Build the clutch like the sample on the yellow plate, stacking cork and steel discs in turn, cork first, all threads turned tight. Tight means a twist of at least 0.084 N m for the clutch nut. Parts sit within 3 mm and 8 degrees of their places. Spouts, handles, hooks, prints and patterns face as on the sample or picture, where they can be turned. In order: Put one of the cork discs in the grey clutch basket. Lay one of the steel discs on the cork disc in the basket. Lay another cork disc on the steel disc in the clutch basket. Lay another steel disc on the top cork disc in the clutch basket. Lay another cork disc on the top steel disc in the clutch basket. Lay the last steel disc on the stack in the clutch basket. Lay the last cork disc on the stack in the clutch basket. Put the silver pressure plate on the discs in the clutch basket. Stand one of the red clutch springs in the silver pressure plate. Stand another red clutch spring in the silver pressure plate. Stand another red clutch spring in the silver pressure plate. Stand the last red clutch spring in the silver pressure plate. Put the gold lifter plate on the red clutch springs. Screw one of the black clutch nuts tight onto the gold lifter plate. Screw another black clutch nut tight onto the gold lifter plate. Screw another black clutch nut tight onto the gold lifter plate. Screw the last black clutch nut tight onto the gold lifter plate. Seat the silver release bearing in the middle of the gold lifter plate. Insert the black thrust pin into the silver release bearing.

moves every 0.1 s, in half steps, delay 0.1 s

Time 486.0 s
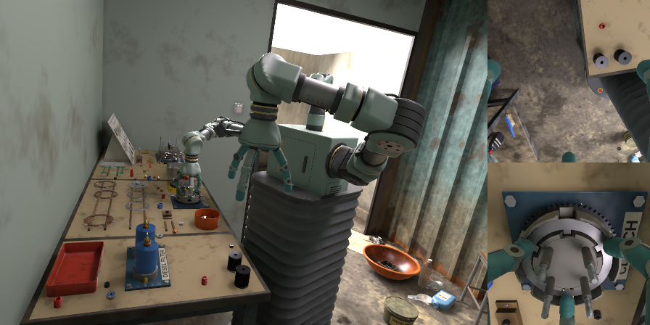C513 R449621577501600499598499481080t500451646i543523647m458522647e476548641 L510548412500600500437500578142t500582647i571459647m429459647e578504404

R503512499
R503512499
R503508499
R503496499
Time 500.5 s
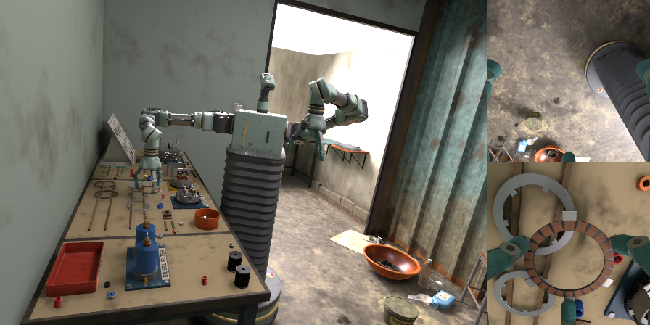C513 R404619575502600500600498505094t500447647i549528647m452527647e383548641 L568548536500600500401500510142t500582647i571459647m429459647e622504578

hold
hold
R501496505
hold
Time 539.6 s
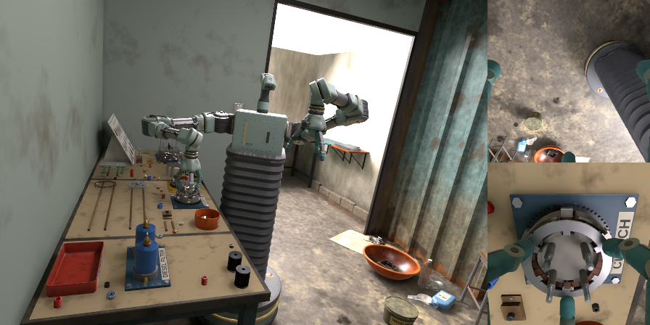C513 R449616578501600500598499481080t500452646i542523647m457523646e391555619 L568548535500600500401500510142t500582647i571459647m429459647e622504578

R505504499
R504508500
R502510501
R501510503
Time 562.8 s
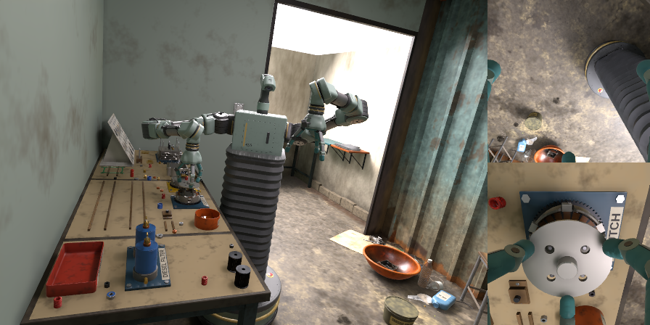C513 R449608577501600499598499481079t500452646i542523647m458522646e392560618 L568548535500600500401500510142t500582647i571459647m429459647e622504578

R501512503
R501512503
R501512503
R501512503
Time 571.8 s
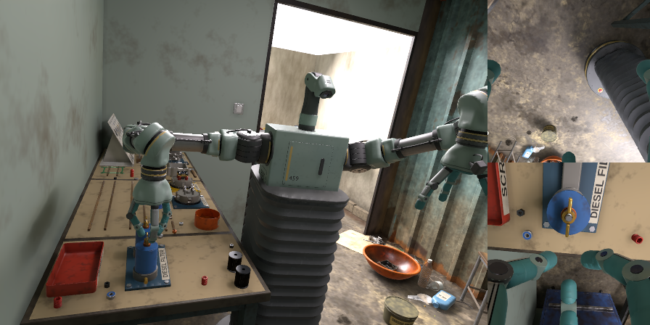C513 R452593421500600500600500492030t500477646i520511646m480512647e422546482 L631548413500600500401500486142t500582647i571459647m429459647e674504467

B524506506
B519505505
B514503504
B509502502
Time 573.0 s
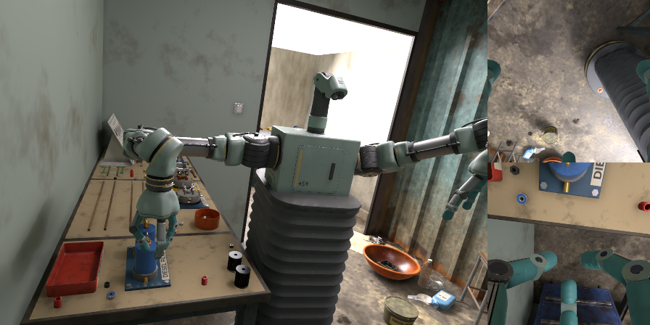C513 R458593408500600500600500494030t500477646i520511646m480512647e426546470 L637548404500600500401500485142t500582647i571459647m429459647e678504460

R451500497500506500500 Lt500489500i490506500m510506500
R425502494500508500500 Lt500492500i491505500m509505500
R399508488500512500500 Lt500494500i490506500m510506500
R375514484499514502500 Lt500495500i490506500m510506500
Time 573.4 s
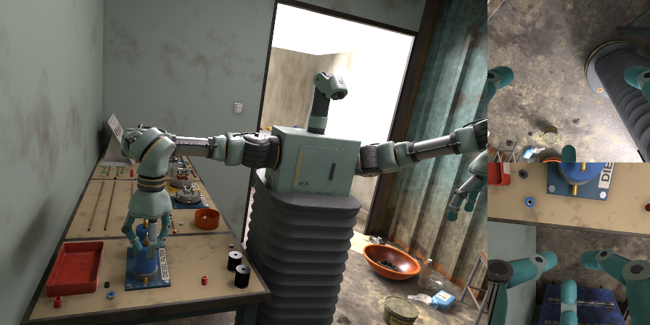C513 R450594407501600500600499491030t500477646i520512646m480512647e425546473 L637548405500600500401500485118t500568647i558467647m442467647e678504460

R363522482499516502500 Lt500494500i491505500m509505500
R358530483499516502500 Lt500493500i490506500m510506500
R358540483499516502500 Lt500492500i490506500m510506500
R364550484499516502500 Lt500492500i490506500m510506500
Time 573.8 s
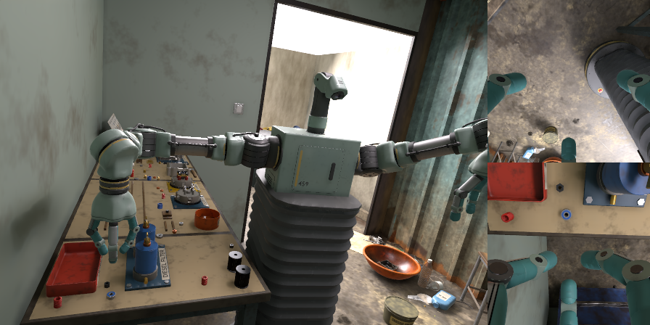C513 R429598404501600500598499483030t500477646i520512646m480512647e425546474 L637548404500600500401500485094t500560647i545474647m455474647e678504460

R377562485499514502500 Lt500492500i490506500m510506500
R397572487499512502500 Lt500491500i490506500m510506500
R424576491499508502500 Lt500492500i489506500m511506500
R449574496 Lt500489500i489506500m511506500
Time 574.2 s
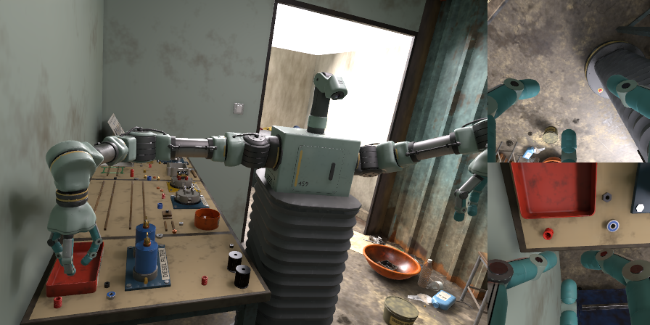C513 R412606402501600500597499476030t500477646i520512646m480512647e426548471 L637548404500600500401500485071t500551647i535480647m465480647e678504460

R472562500 Lt500488500i489506500m511506500
R487548502499502502500 Lt500488500i495503500m505503500
Lt500487499i495503499m505503499
R501512503 Lt500487500
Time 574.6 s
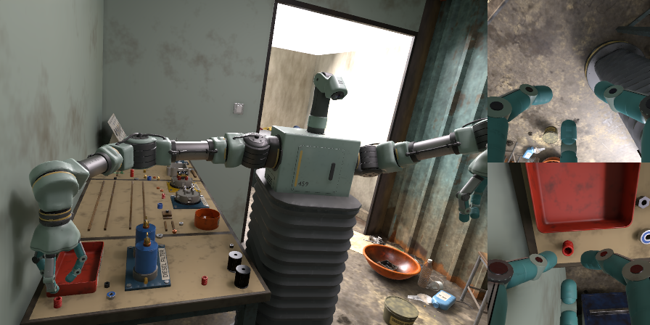C513 R405618401500600500597500474030t500477646i520512646m480512647e427552467 L637548404500600500401500485043t500535647i523487647m477487647e678504460

Lt500497499i494504498m506504498
Lt500492497i485509494m515509494
Lt500497499i498501499m502501499
Lt500490497i493504497m507504497
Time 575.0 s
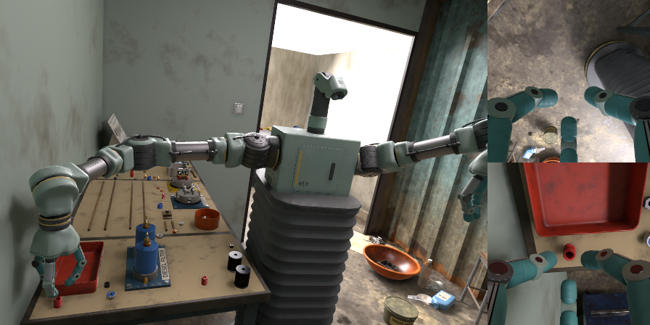C513 R405619401500600500596500473030t500477646i520512646m480512647e427552467 L637548404500600500401500485021t500524645i513492644m487492644e678504460

Lt500501501i507496503m493496503
Lt500500501i501499501m499499501
L501496505t500503502i507496503m493496503
L503496506
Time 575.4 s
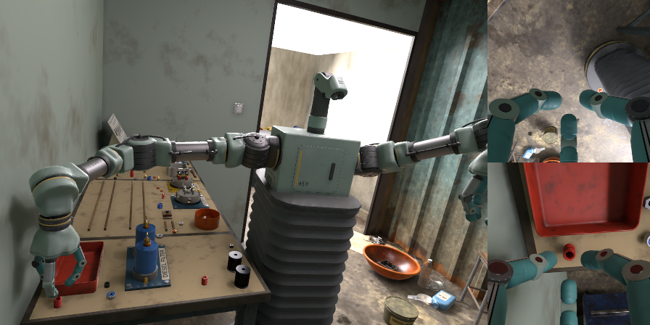C513 R405619401500600500596500473030t500477646i520512646m480512647e427552468 L637548404500600500401500485023t500522646i516491645m484491645e678504460

hold
hold
hold
hold
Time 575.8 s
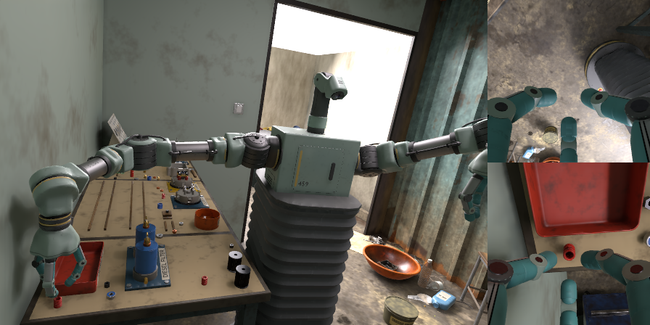C513 R405619401500600500596500473030t500477646i520512646m480512647e427552468 L637548405500600500401500485030t500523646i520488646m480488646e679504460

R503506502
R504518500
R504532500
R503542499
R503540499
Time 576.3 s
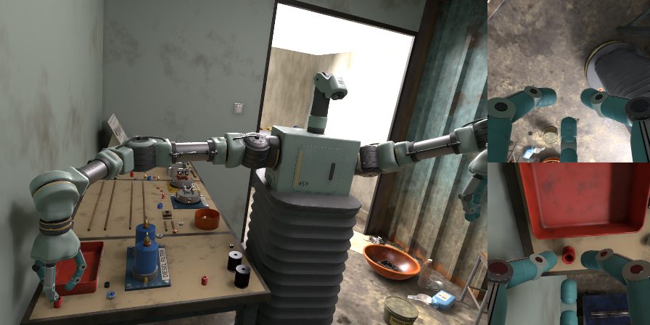C513 R405623400500600500596500473030t500477646i520512646m480512647e428553467 L637548405500600500401500485030t500523646i520488646m480488646e679504460

R502534501
R503520502
hold
hold
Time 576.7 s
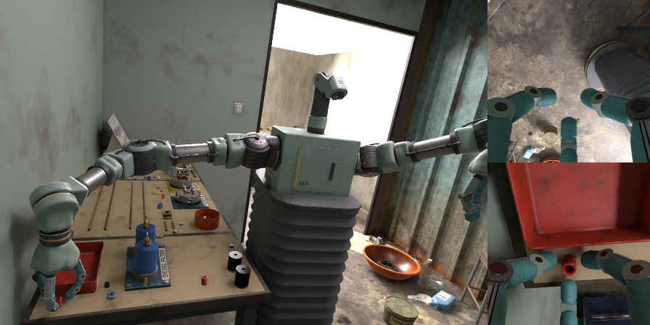C513 R405628400500600500596500473030t500477646i520512646m480512647e428555466 L637548405500600500401500485030t500523646i520488646m480488646e679504460

Rt500503501i497498501m504498500
Rt500511501i491495501m510494500
Rt500511500i490494500m510494500
Rt500504498i495497498m505497498
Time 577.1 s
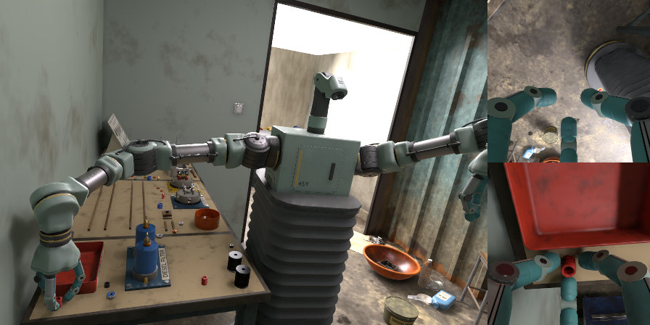C513 R405628400500600500596500474014t500486647i514508647m487508647e428555466 L637548405500600500401500485030t500523646i520488646m480488646e679504460

Rt500507496i491495495m509495495
Rt500510495i488493493m512493493
Rt500509496
hold
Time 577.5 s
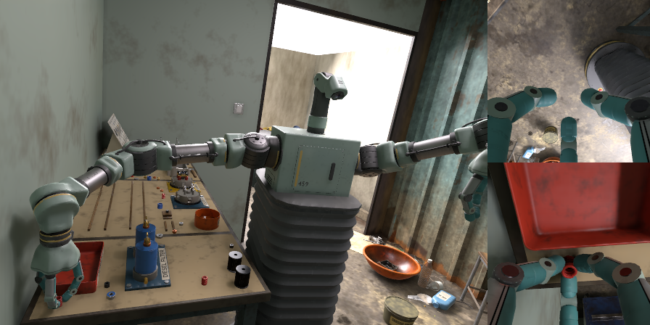C513 R405628400500600500596500473011t500487646i512507646m489507646e428555466 L637548405500600500401500485030t500523646i520488646m480488646e679504460

hold
R502486501
R502472501
R503448502
R506424506
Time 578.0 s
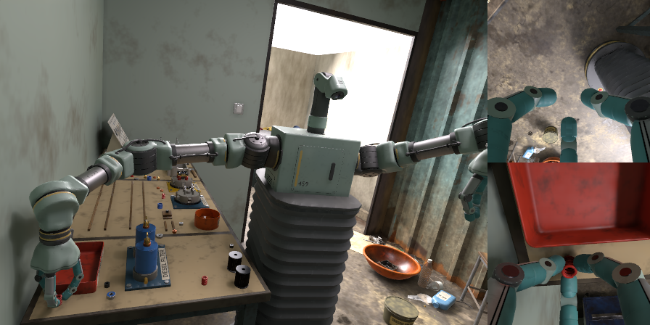C513 R405625400500600500596500473011t500487646i512507646m489507646e428554466 L637548405500600500401500485030t500523646i520488646m480488646e679504460

R521402516
R538388531502502501500
R565392551502504501500
R584406567500506500500
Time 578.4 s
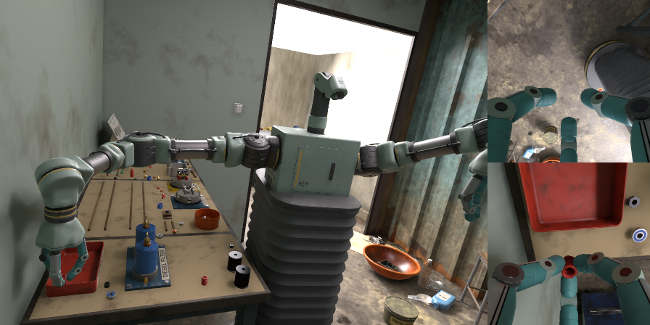C513 R409610403500600500596500473011t500487646i512507646m489507646e425548472 L637548405500600500401500485030t500523646i520488646m480488646e679504460

R592432573500506500500
R588454571500506500500
R573472558
R554484542
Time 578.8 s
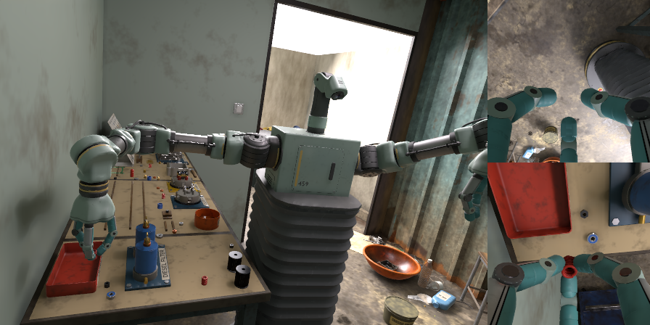C513 R423601414499600500595501470011t500487646i512507646m489507646e423543485 L637548405500600500401500485030t500523646i520488646m480488646e679504460

R532490525501502498500
hold
hold
hold
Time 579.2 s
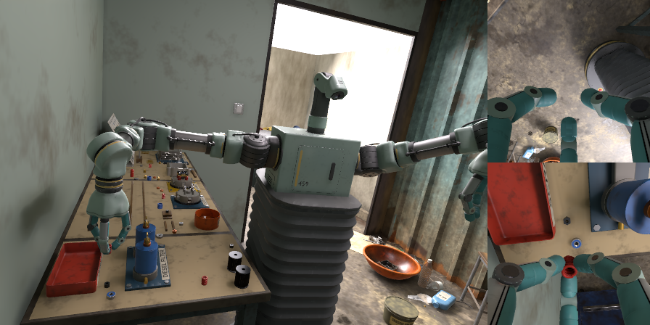C513 R426600417499600500595501469011t500487646i512507646m489507646e422542487 L637548405500600500401500485030t500523646i520488646m480488646e678504460

hold
B500501497
B499502487
B498504471
B497507456
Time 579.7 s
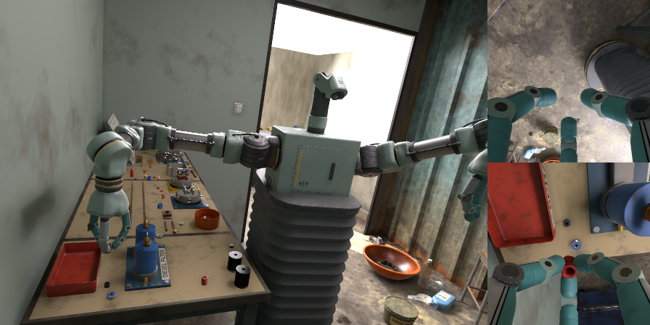C513 R425600420500600500594500467011t500487646i512507646m489507646e422542493 L635548403500600500401500487030t500523646i520488646m480488646e677504457

B496509443
Ri490493494m510493494 B496511433
B496512426
L503498502 B495513423
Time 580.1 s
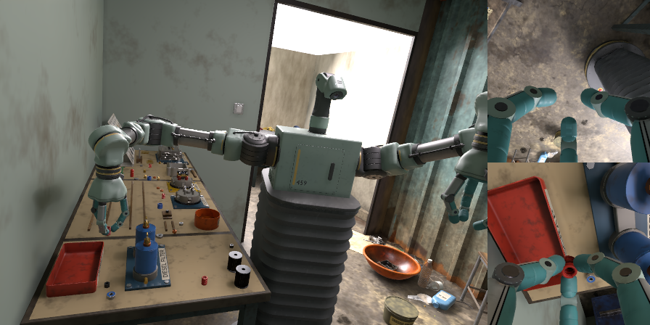C513 R414600447500600500587500452011t500487646i513507646m489507646e424542521 L618548396500600500400500504030t500523646i520488646m480488646e668504439

B495512423
B496512426
B496511433
B496509442
